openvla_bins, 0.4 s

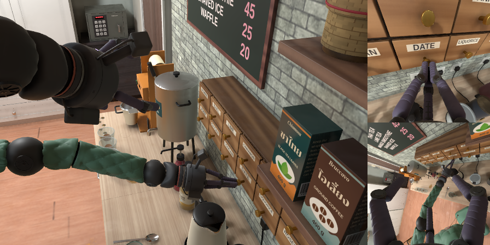R -90 -56 529, 39 4 92, 77 53 -35, 102. L 150 186 952, 99 14 6, 5 6 -100, 5. Camera 700, 0 -84 -55

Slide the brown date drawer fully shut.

127 128 128 128 128 128 255 130 127 128 128 128 128 20
